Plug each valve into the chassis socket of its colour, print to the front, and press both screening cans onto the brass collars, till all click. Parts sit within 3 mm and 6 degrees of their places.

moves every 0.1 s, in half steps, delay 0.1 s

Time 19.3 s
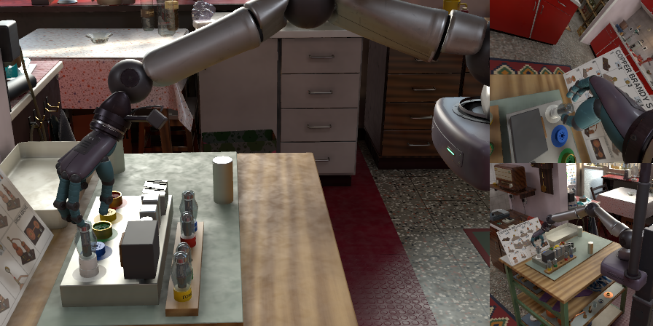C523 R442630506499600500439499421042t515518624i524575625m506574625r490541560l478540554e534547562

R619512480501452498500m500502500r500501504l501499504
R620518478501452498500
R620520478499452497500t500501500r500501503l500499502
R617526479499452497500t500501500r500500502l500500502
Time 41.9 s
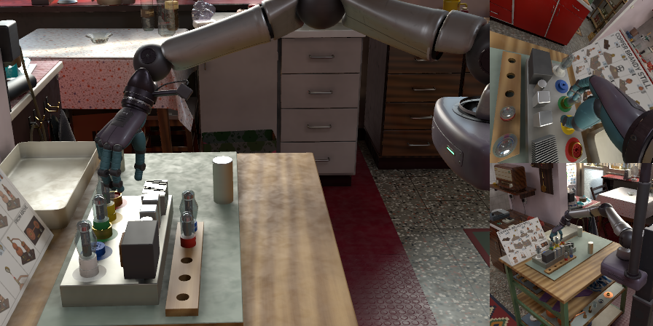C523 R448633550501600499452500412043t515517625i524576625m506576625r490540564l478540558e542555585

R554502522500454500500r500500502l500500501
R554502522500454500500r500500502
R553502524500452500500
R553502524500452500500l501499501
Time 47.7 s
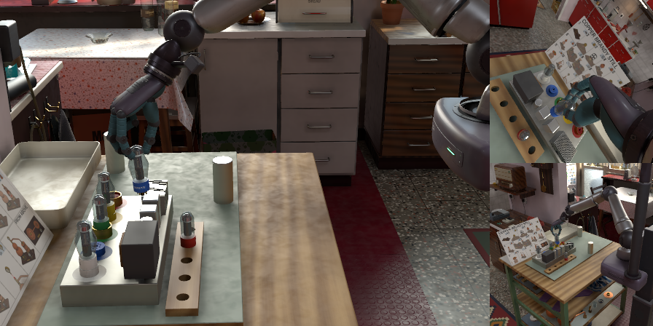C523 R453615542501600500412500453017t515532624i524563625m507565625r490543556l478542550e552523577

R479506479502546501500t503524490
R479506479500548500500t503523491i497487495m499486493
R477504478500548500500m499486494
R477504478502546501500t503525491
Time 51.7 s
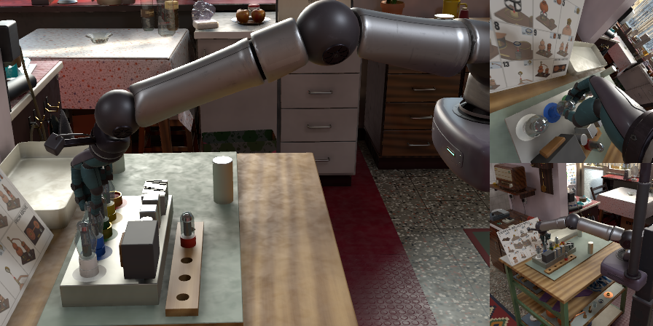C523 R434636525498600501439498579017t515531624i523563625m506564624r490543556l478542550e537553507

R507532504
R507534504t503531486i498485494m500485494
hold
Rt503531487i497486495
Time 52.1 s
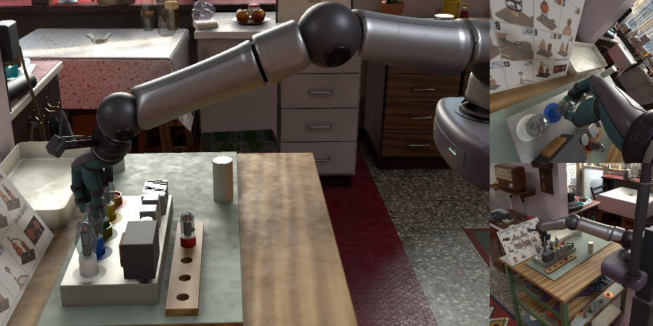C523 R434637525497600501439497579017t516531624i524562625m507564624r490543556l478542550e537554507

R505522504t503532486
R505512504
R503500504499500497500
R502492505
R502492505
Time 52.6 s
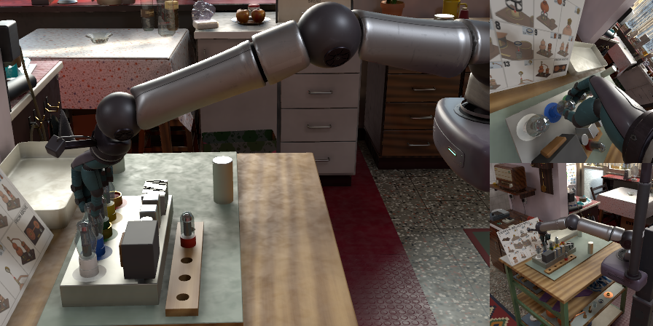C523 R434636525498600501439498579017t516531624i524563625m507564625r490543556l478542550e537554507

R502492505
hold
hold
R503496504t501516495i499493498m499493497
R503494504t499500500i500499500m500499500
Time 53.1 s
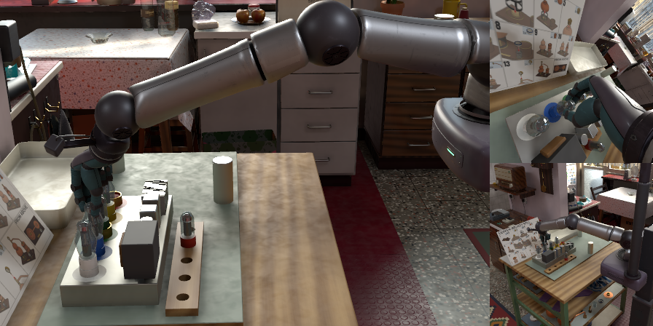C523 R434636525499600501439499579018t516531624i524563625m507564625r490543556l478542550e537553507

R504476506t500498500i500502500m500502500
R507458508500504500500t500496500i500504500m501505500
R519458511500518500500t500490500i500511500m500511500r500499502l500499501
R532474516500532500500t500488500i500511500r500496504l501498505
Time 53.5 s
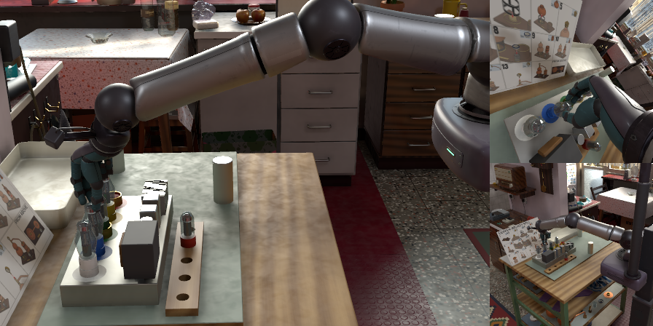C523 R434631526498600501441498581028t516525624i524568625m507570625r490543556l478541551e538550507

R543492521500542500500t500492500r500499505l500499504
R546500525500546500500r500499503l501498504
R548504525500548500500r500501504l500499504
R548508525498548499500l501499504
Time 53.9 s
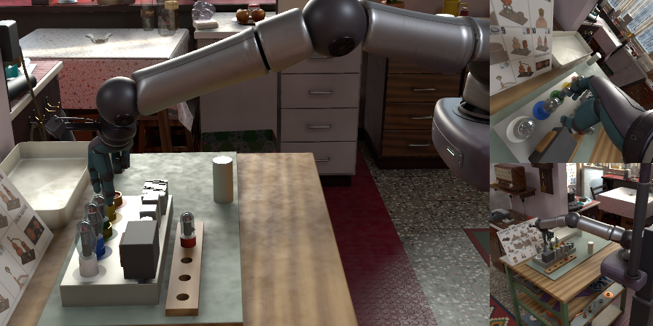C523 R442630529498600501465498594043t515517624i524576625m507576625r490541561l479539556e539549505

R549510526499548497500r500501503l500501503
R549510526501546498500r500500502l500500502
R549510526500546500500l500500501
R549510524500546500500r500499501
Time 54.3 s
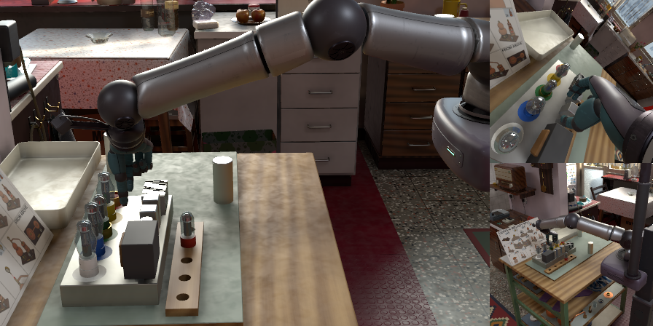C523 R449632533499600501489499599043t515517624i524576625m507576625r490541565l478539559e539550505

R548510525498548499500r500499501
R548512525498548499500
R547512527498548499500
R548512525500548500500
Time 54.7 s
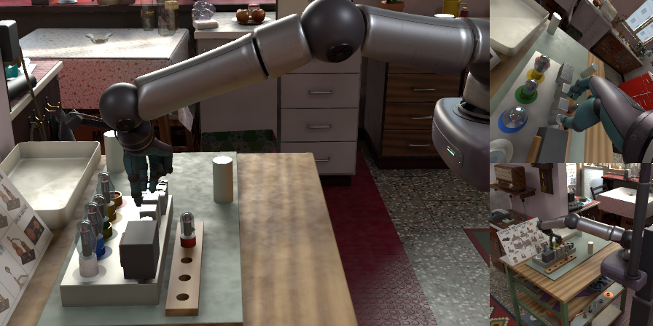C523 R457634537499600501518499598043t515517624i524576625m507576625r490540566l478539559e538551505

R548512525501546498500
R548514525500546500500
R548516525498546499500
R548518525498548499500
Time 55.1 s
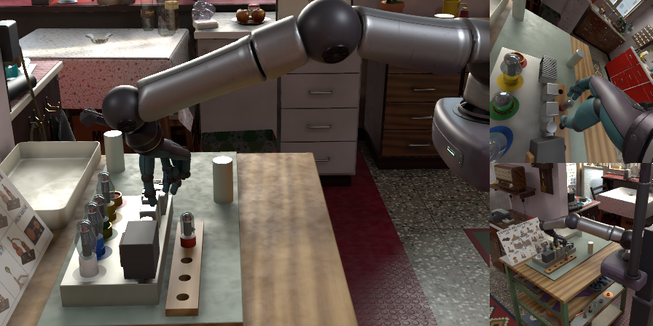C523 R466637541500600501548500588043t515517624i524576625m507576625r490540566l478539559e537552508

R546520525498548499500
R544524524500546500500
R537530520500538500500
R527532513500528500500
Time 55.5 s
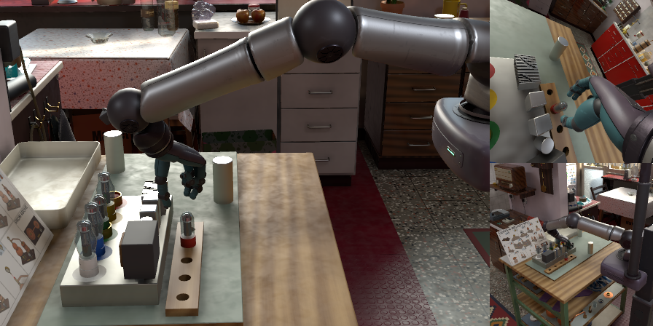C523 R473642545500600501570500572043t515517624i524576625m507576625r490540566l478539559e536553511

R516524508498518499500
hold
hold
hold
